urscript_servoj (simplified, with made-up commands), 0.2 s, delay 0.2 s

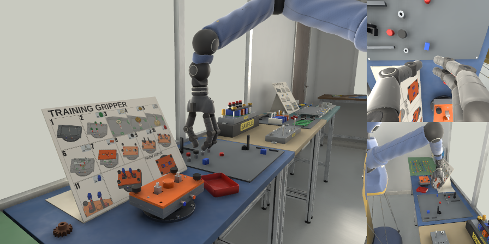R joints 121 27 -126 117 -59 17 -1, 666 -107 92, -3 1 -100, -100 7 3, 26, tips 0 -25 177, 15 23 178, -15 23 179. Torso joints 663. Base. Camera 185 646 342, 59 -79 -19, -80 -60 -1
servoj([2.1088, 0.4702, -2.1975, 2.0422, -1.0363, 0.2949, -0.0099])
rq_move(212)
set_thumb([0.000, -0.025, 0.177])
set_index([0.015, 0.023, 0.178])
set_middle([-0.015, 0.023, 0.179])
set_torso([0.663])
set_base([0.000, 0.000, 0.0000])

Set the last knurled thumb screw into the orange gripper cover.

servoj([2.0723, 0.5280, -2.2085, 1.9163, -1.1076, 0.3004, -0.6501])
set_thumb([0.000, -0.025, 0.176])
set_middle([-0.015, 0.024, 0.179])
set_torso([0.662])
set_base([0.000, 0.000, 0.0002])
